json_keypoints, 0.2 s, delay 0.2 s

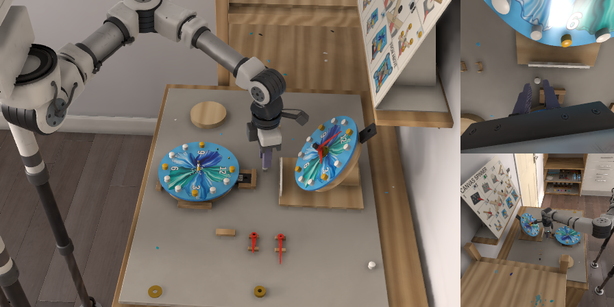R 725 103 55, 1 0 -100, 20 -98 0, 24. Base. Camera 658 -942 1089, -1 72 -70, 100 1 -1
{"arm": {"points": [723.6, 102.6, 175.4, 720.3, 124.3, 55.4, 728.9, 81.1, 55.5]}, "base": [0.0, 0.0, 0.000]}

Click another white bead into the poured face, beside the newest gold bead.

{"arm": {"points": [723.4, 102.6, 158.6, 720.2, 124.4, 38.6, 728.7, 81.2, 38.6]}, "base": [0.0, 0.1, 0.000]}
